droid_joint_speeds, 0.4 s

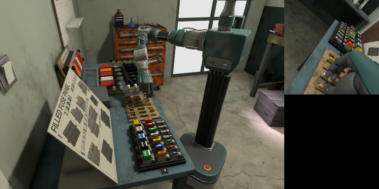R joints 105 91 -116 125 97 -41 -21, 415 -245 60, 6 6 -100, 65 75 8, 13, tips 15 33 124, 23 61 125, 7 61 125, -10 40 66, -22 39 60. Torso joints 642. Camera 1115 226 556, -70 -51 -51, -59 81 0

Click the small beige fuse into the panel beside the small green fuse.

[-0.03, 0.03, -0.02, 0.00, 0.00, 0.03, -0.06, 0.86, 0.000, 0.000, 0.000, 0.000, 0.000, 0.000, 0.000, 0.000, 0.000, 0.000, 0.000, 0.000, 0.000, 0.000, 0.000, 0.000]
